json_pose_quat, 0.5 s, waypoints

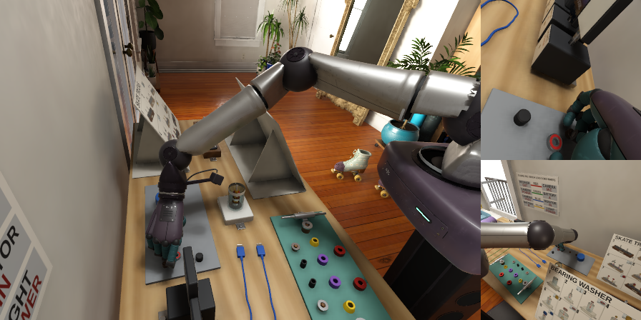R 595 -9 20, 0 4 -100, 5 100 4, 22, tips 17 21 106, 17 73 108, 6 43 74, -10 40 66, -21 39 59. Base. Camera 497 379 562, -7 -83 -56, -100 3 8
{"arm": {"position": [0.595, -0.009, 0.020], "rotation": [0.000, 0.024, 1.000, 0.020], "gripper": 0.022, "thumb": [0.017, 0.021, 0.106], "index": [0.017, 0.073, 0.108], "middle": [0.006, 0.043, 0.074], "ring": [-0.010, 0.040, 0.066], "little": [-0.021, 0.039, 0.059]}, "base": [0.000, 0.000, 0.000]}

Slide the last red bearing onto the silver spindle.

{"arm": {"position": [0.594, -0.009, 0.003], "rotation": [0.000, 0.019, 1.000, 0.024], "gripper": 0.013, "thumb": [0.017, 0.026, 0.106], "index": [0.018, 0.064, 0.108], "ring": [-0.010, 0.040, 0.065], "little": [-0.021, 0.039, 0.060]}}
